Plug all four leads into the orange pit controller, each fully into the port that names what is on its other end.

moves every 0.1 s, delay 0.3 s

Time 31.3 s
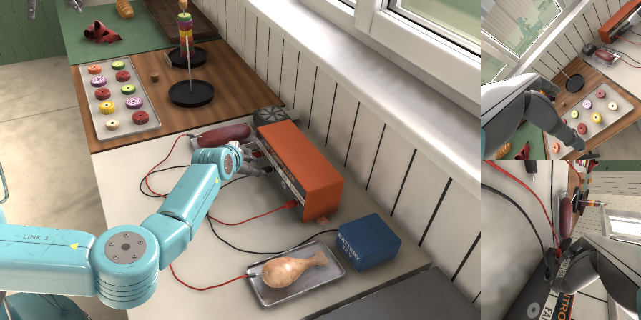C540 R509664438573563526466500594025t515520624i515576625m506544568e457623337 L380598516500600500408500460096t515512623i521394624m504394625e304597519

R451505501
R452507501500501500500
R455510499500502499500
R460512496
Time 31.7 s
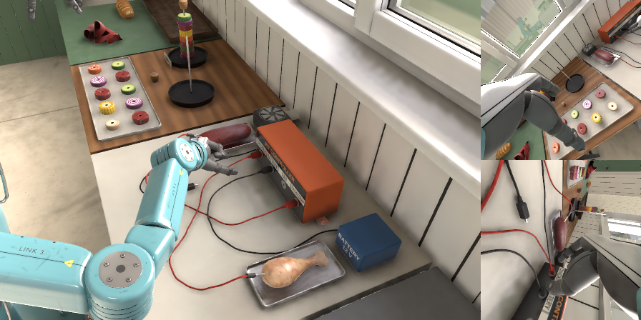C540 R490661436574563524469501595029t515516624i515577625m506543574e456627331 L380598516500600500408500460096t515512623i521394624m504394625e304597519

R469513494500501500500
R478512494
R488508497
R496503499
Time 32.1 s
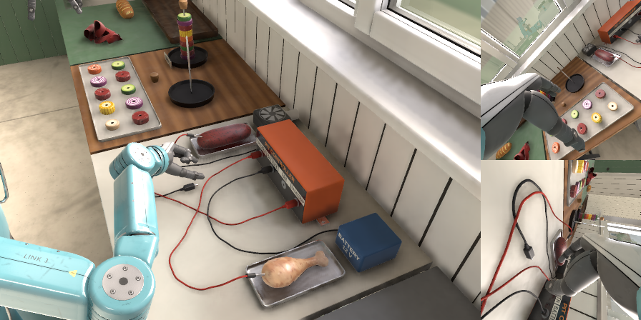C540 R471664436575562523470501596029t515516624i515577625m506543574e454635332 L380598516500600500408500460096t515512623i521394624m504394625e304597519

hold
hold
R501507500t500505500i500496500e500501499
R501515500e499504498
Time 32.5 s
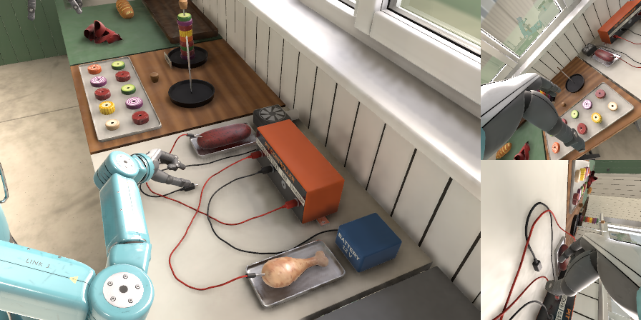C540 R465668434575562522471501596029t515516624i515577625m506543574e453638331 L380598516500600500408500460096t515512623i521394624m504394625e304597519

R501519500500499501500t500505500i500496500
R500518500t500504500i500496500
R501515500t500504500i500496500
R500511500t500504500i500496500
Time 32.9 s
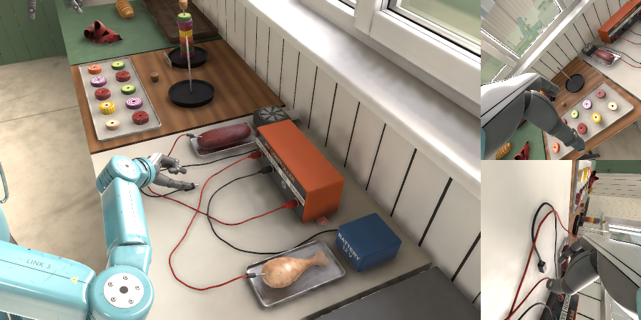C540 R465672434575563522471501596023t515520624i516574625m506543574e453639331 L380598516500600500408500460096t515512623i521394624m504394625e304597519

R500507500t500504500i500496500
R500504500t500504500i500496500
Rt500504500i500496500
Rt500504500i500496500
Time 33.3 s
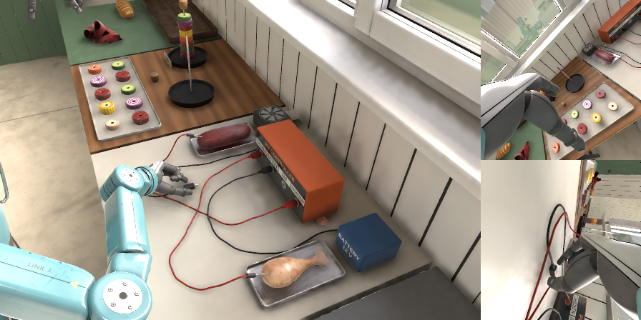C540 R465678434574563523470500595017t515525624i516570625m506543574e452642330 L380598516500600500408500460096t515512623i521394624m504394625e304597519

Rt500504500i500496500
Rt500504500i500496500
Rt500504500i500496500
Rt500504500i500496500
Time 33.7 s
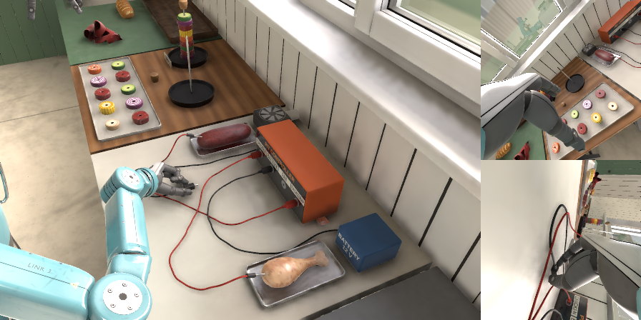C540 R465678434574563523470500595010t516529624i516565625m506543574e451643330 L380598516500600500408500460096t515512623i521394624m504394625e304597519

Rt499504500i500496500
Rt500501500i500499500
Rt500505498i500495498
Rt501510497i501491497m500500497
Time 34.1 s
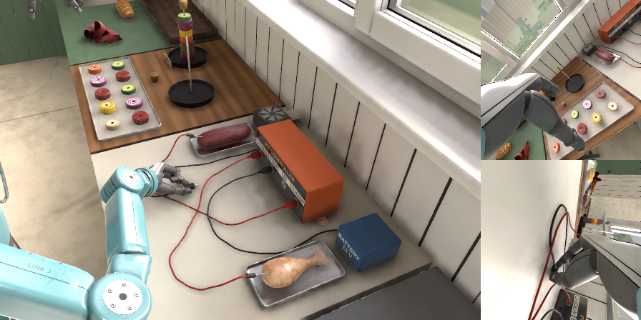C540 R465678434574563523470500595004t516533625i516561626m506543574e451643330 L380598516500600500408500460096t515512623i521394624m504394625e304597519

R501499501t501513496i502488496
R503492502m500500497
R506483503500499500500i502488496m500500497
R512474504t501512496m500500497
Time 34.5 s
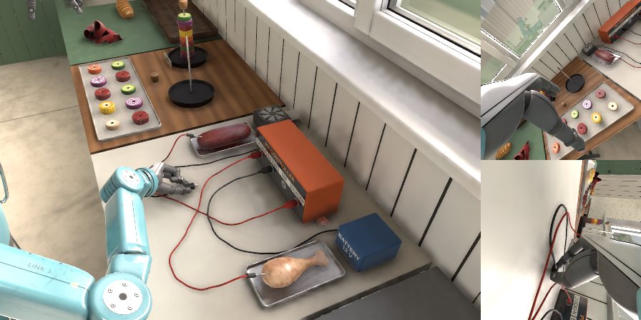C540 R465678434574563523470500595002t516535624i516559625m506544572e451643330 L380598516500600500408500460096t515512623i521394624m504394625e304597519

R519469506501499500500m500500497
R530471510
R541477512500499500500m500500497
R549486509500498500500
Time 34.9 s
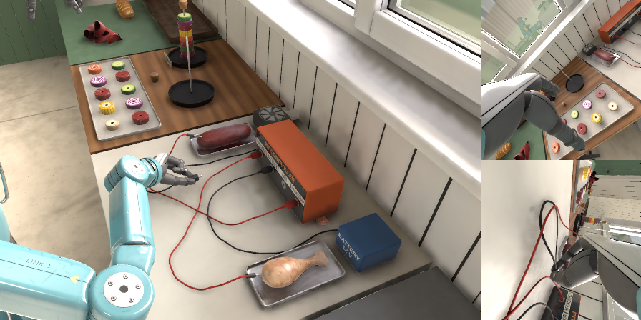C540 R469670436574563524469500595001t516535624i516559625m506544569e453639331 L380598516500600500408500460096t515512623i521394624m504394625e304597519

R550495501500498500500
R546499484m500500497e502482488
R539500468500499500500
R532501457
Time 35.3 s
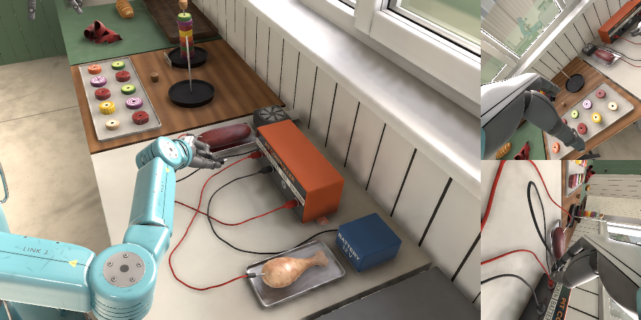C540 R487662440573563526467500594001t516535624i516559625m506544566e456629334 L380598516500600500408500460096t515512623i521394624m504394625e304597519

R527505457500499500500m500501499
R525513472
R524520489
R520517501
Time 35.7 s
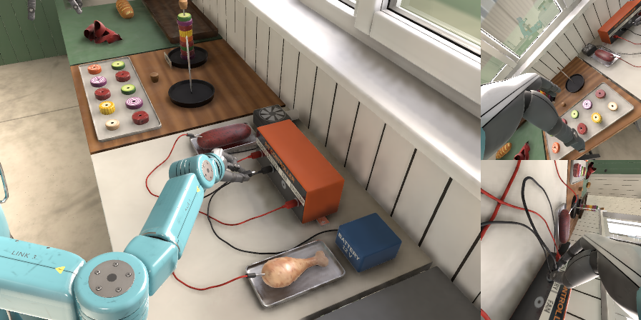C540 R502662426573563527466500594001t516536624i516559625m507544563e456622325 L380598516500600500408500460096t515512623i521394624m504394625e304597519

R517508505500500500500
R510502505
hold
hold
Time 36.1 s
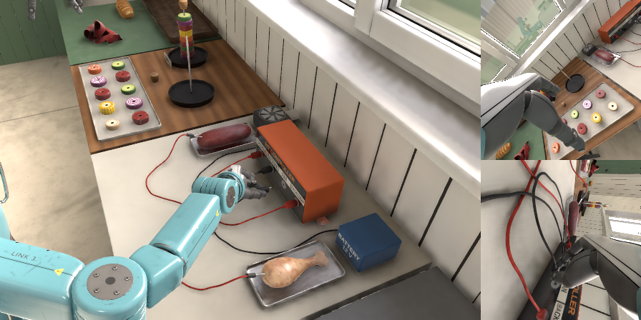C540 R512669422573563527465500594002t516536624i516559625m507545563e456622323 L380598516500600500408500460096t515512623i521394624m504394625e304597519

hold
hold
R504500501t501515495i502484495
R509500502t503525490i505475489m500500501
R510500504t503530486i506471485
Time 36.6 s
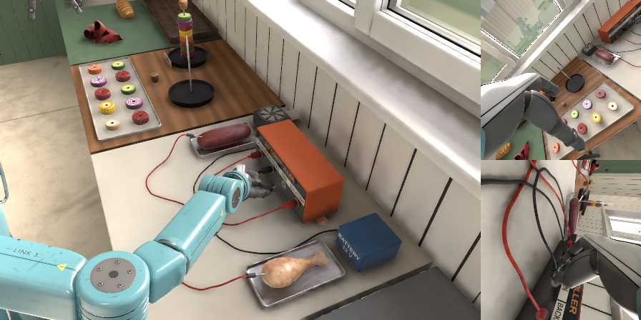C540 R514669422573563527465500594002t516536624i516559625m507545563e456622325 L380598516500600500408500460096t515512623i521394624m504394625e304597519

R509500504500499500500t503531486i506470485
R507500503m500500499e501498507
R506500501e502498506
R505499502
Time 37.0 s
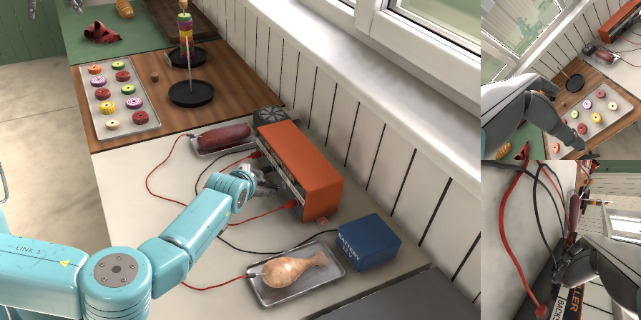C540 R517669423573563527465500594001t516536624i516558625m507545563e457623328 L380598516500600500408500460096t515512623i521394624m504394625e304597519

R504500502
R506500501
R507500499
R509501499
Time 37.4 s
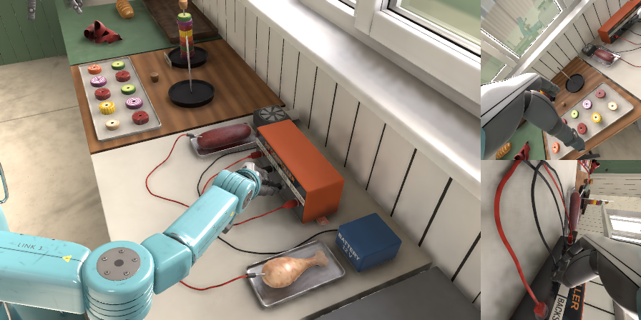C540 R519669424572563528464500593000t515536624i516558625m507545563e457623330 L380598516500600500408500460096t515512623i521394624m504394625e304597519

R510501498499501500500
R511500498
R511500499
R512501499
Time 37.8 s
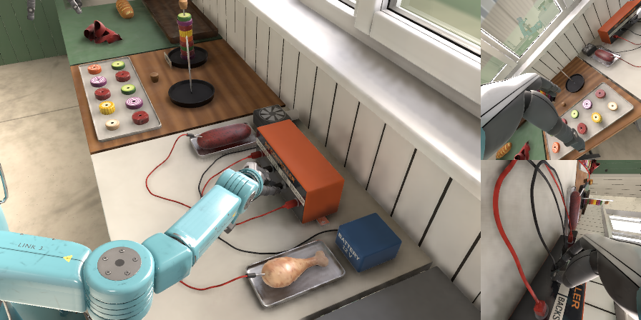C540 R520669424572564528464500593000t516536624i516558625m507545562e457624331 L379598516500600500408500460096t515512623i521394624m504394625e304597519

R513501499
R514501499
R514501498
hold
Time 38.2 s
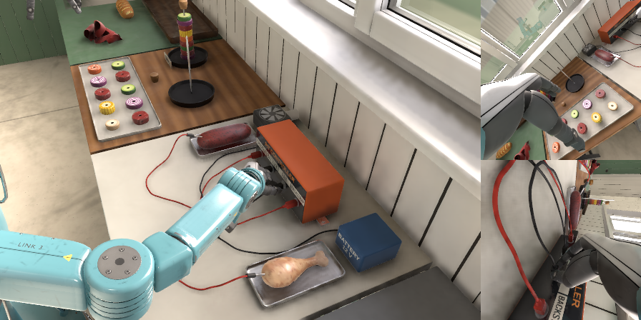C540 R521669424571564528463500593000t516536624i516559625m507545562e457624332 L379597516500600500408500460096t515512623i521394624m504394625e304597519

R512501497
hold
hold
R508501498t501516494i502483494
R504501498t499500500i500499500
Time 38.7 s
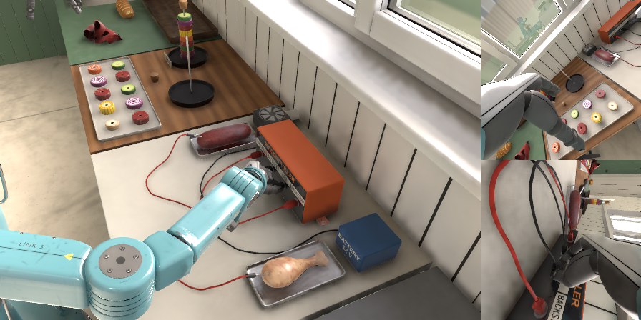C540 R521669425571564528463500593000t516537624i516559625m507545562e457625333 L379598516500600500408500460096t515512623i521394624m504394625e304597519

R502501499t500499500i500501500
R500500500t500498500i500501500
Rt500498500i500501500
R499499499t500498500
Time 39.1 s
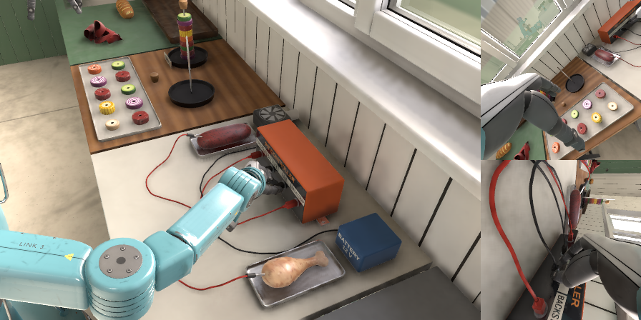C540 R521669425572564528464500593002t516536624i516561626m507545562e457624332 L379598516500600500408500460096t515512623i521394624m504394625e304597519

R496496498t500491500i500508499m500499504
R491491496t500486500i500515499
R485484494t499482500i499518499m500499509
R481478492t499481500i499517500
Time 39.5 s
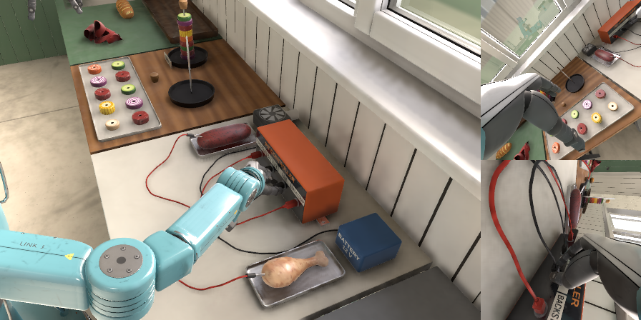C540 R521668424572564527465500594006t516533624i516563626m507545563e457623332 L380598516500600500408500460096t515512623i521394624m504394625e304597519

R476472490i500509500m500500506e496479477
R472468488i500504500e495479475
R473467488e494482476
R476471490m500500501
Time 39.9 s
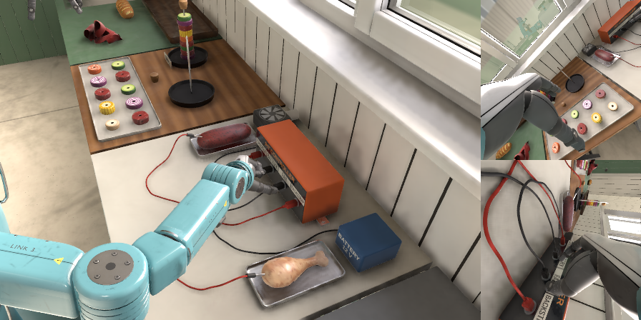C540 R514661422573563527465500594036t515513624i515584625m507543572e457618326 L380598516500600500408500460096t515512623i521394624m504394625e304597519

R481475492
R486482494
R493490497
hold
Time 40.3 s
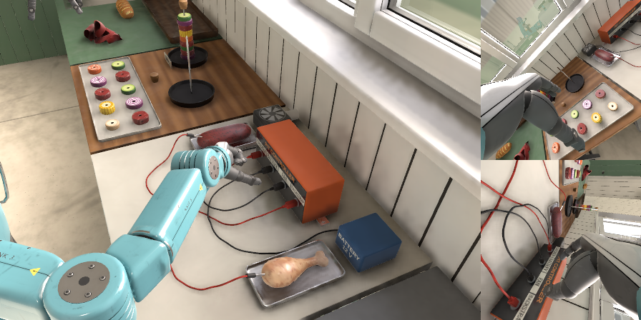C540 R503648417573563527465501594042t515508624i515585625m507543574e454611316 L380598516500600500408500460096t515512623i521394624m504394625e304597519

R500500500
hold
hold
hold
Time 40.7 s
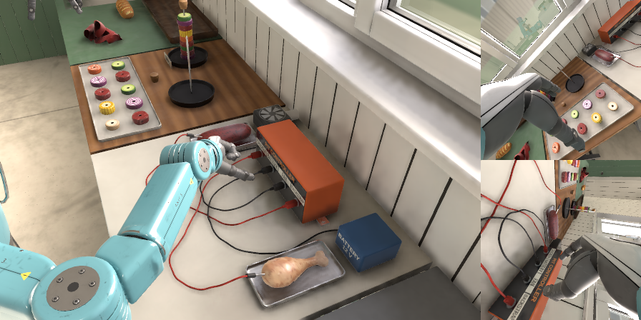C540 R500644416572564527465500594042t515508624i515585625m507543574e453609313 L380598516500600500408500460096t515512623i521394624m504394625e304597519

hold
hold
hold
hold
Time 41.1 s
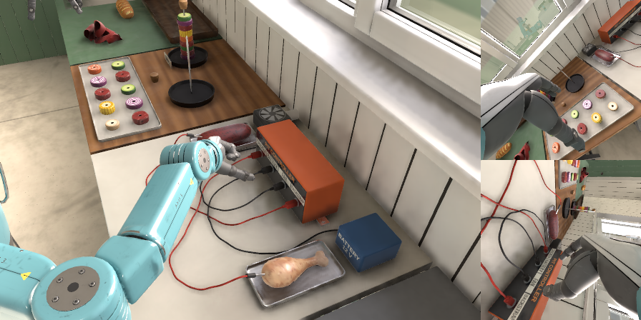C540 R500644416572564527465500594042t515508624i515585625m507543574e453609313 L380598516500600500408500460096t515512623i521394624m504394625e304597519

hold
hold
hold
hold
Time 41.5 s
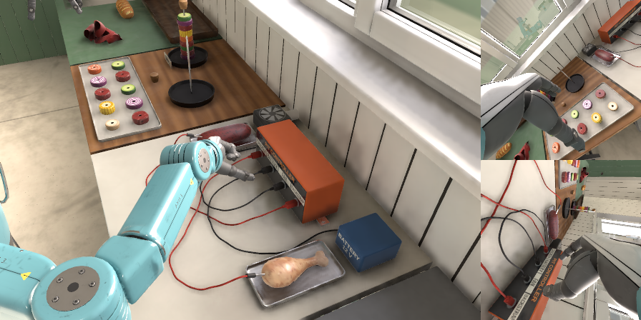C540 R500644416572564527465500594042t515508624i515585625m507543574e453609313 L380598516500600500408500460096t515512623i521394624m504394625e304597519

done
